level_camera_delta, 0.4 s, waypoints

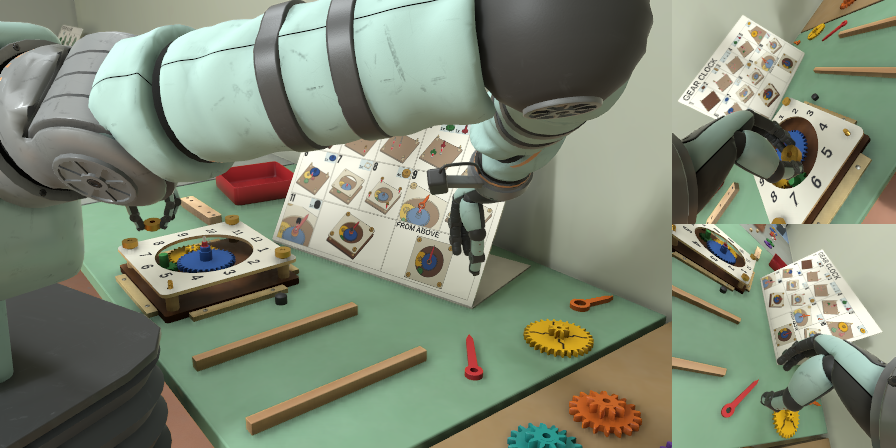R 150 310 704, 0 100 0, -7 0 100, 42, tips 13 12 105, 20 66 105, 6 66 106. L -281 337 912, 0 100 0, -93 0 -36, 20, tips 13 -21 105, 20 -52 105, 6 -54 105. Base. Camera 461, -1 36 93, 100 2 0

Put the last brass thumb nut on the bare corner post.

R499499501500500500499t500500500i500500500m500500500 L499500501500500500485t502491498i499507498m500502500 B495456565
